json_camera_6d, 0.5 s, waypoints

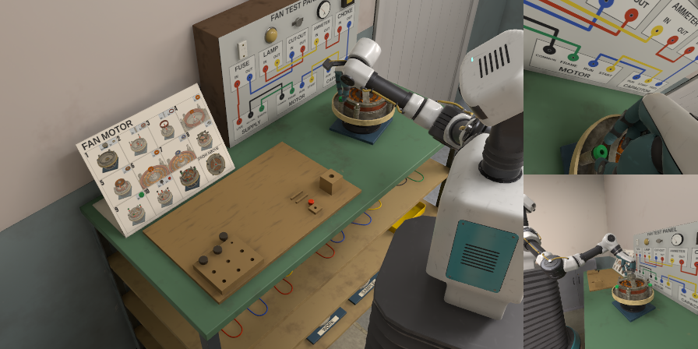R 256 -255 1675, 3 75 66, -23 -64 73, 8, tips 15 30 124, 16 63 125, 6 43 74, -10 40 66, -21 39 59. Base. Camera 1098, -4 -74 -67
{"arm": {"position": [0.256, -0.255, 1.675], "rotation": [-0.973, 0.176, -0.150, -0.229, -0.642, 0.732], "gripper": 0.008, "thumb": [0.015, 0.030, 0.124], "index": [0.016, 0.063, 0.125], "middle": [0.006, 0.043, 0.074], "ring": [-0.010, 0.040, 0.066], "little": [-0.021, 0.039, 0.059]}, "base": [0.000, 0.000, 0.000]}

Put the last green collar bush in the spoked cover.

{"arm": {"position": [0.256, -0.259, 1.671], "rotation": [-0.973, 0.181, -0.145, -0.228, -0.642, 0.732], "gripper": 0.000, "thumb": [0.015, 0.036, 0.124], "index": [0.017, 0.054, 0.126], "middle": [0.006, 0.044, 0.074], "ring": [-0.010, 0.041, 0.065], "little": [-0.021, 0.039, 0.060]}, "base": [0.000, 0.000, 0.000]}
